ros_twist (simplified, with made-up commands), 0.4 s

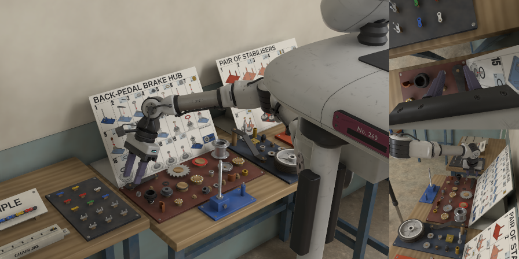R 822 182 50, -5 41 -91, 99 12 0, 44. Camera -442 791 948, 74 -49 -47, -55 -84 1

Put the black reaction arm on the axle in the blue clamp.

twist: {linear: {x: 0.008, y: 0.009, z: -0.007}, angular: {x: 0.01, y: 0.00, z: -0.04}}
gripper: {position: 0.044}
